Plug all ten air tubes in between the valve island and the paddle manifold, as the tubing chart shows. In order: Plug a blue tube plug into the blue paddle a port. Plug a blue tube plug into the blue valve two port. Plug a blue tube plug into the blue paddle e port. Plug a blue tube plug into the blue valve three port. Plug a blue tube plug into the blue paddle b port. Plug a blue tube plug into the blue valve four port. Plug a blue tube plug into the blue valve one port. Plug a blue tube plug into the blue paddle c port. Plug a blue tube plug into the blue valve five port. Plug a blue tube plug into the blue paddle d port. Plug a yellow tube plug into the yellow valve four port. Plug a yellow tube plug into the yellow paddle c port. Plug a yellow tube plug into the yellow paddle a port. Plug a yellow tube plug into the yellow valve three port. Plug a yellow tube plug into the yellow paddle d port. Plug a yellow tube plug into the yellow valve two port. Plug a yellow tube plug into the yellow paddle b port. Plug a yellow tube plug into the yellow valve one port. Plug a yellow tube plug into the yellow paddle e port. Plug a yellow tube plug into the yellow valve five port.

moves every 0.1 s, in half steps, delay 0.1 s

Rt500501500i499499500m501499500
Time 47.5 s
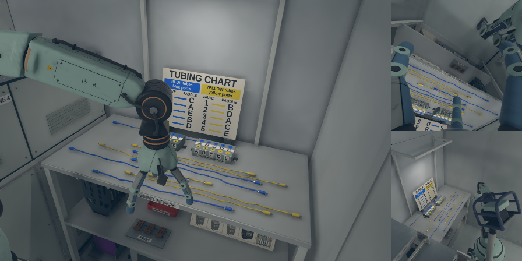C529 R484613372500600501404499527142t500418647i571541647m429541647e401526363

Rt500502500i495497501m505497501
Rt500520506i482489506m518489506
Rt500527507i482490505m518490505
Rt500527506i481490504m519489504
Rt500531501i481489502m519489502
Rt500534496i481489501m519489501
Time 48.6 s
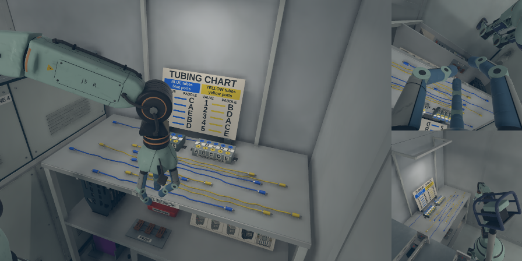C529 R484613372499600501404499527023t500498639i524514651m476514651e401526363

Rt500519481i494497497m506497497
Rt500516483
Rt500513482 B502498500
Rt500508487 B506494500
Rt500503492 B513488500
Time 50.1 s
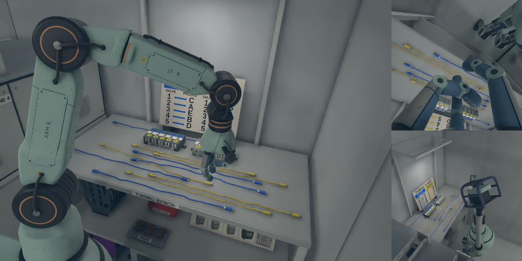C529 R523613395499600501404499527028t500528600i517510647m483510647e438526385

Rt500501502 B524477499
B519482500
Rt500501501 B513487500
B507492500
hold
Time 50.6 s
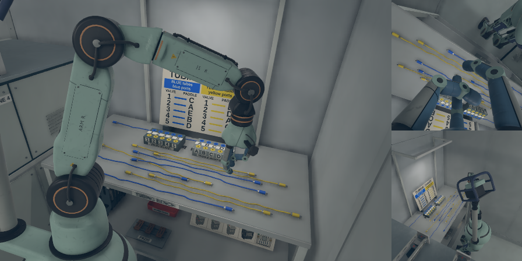C529 R537614402499600501404499527029t500529602i517510647m483510647e453526393

hold
hold
hold
hold
hold
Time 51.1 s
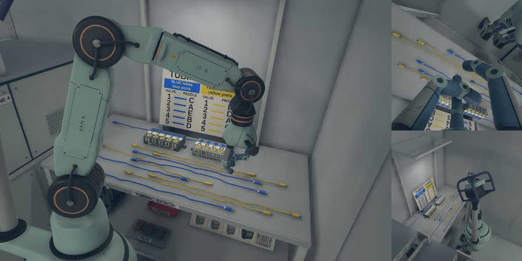C529 R537613402499600501404499527029t500529602i517510647m483510647e454526394

hold
R490482512
R478468529500504500500
R458478556504512501500
R441498576507518504500
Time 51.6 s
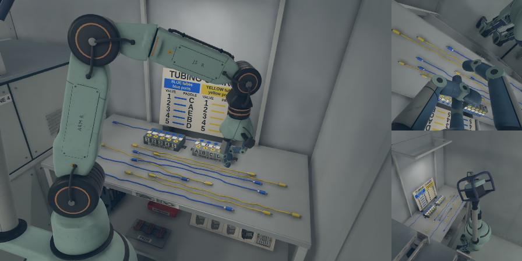C529 R533609407500600501405499530029t500529602i517510647m483510647e451526394

R431512588508524509500
R429520593509528511500
R431526594508534515500
R429528595507540517500
R429530593507544519500
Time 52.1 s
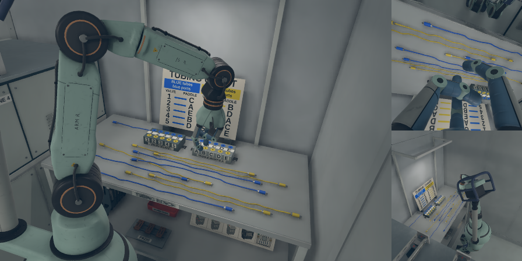C529 R514614431491599508416488554029t500529602i517510647m483510647e443524395

R429530595504550522500
R429532595501554525500
R431532594499556525500
R429532593496560526500
R429530595493562529500
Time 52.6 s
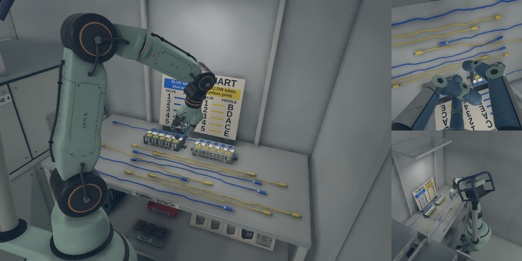C529 R491623460475596515462476589029t500529602i517510647m483510647e446526400

R431530596489564530500
R431530596486566531500
R429530593484566533500
R429532593480568531500
R429532595475568532500
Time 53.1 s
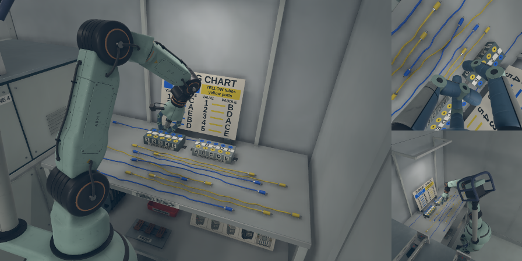C529 R473630483461590519520488597029t500529602i517510647m483510647e450530410

R429530595475568534500
R431532596473568532500
R431532594472566531500
R429530593471562533500
R429530595471560533500
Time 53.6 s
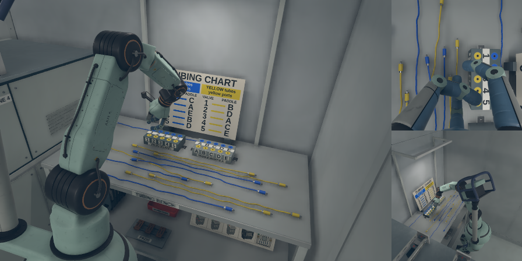C529 R451639511448582523574530560029t500529602i517510647m483510647e453541430

R431532596470560530500
R429532595470556530500
R429532593472552529500
R429532595472550529500
R429532595475544528500
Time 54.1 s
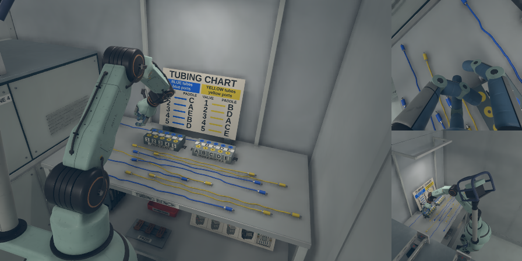C529 R430647537439574528578562506029t500529602i517510647m483510647e450556447

R429534595479540527500
R432534590482536524500
R434536584485530521500
R442536574490522518500
R452534561496514513500
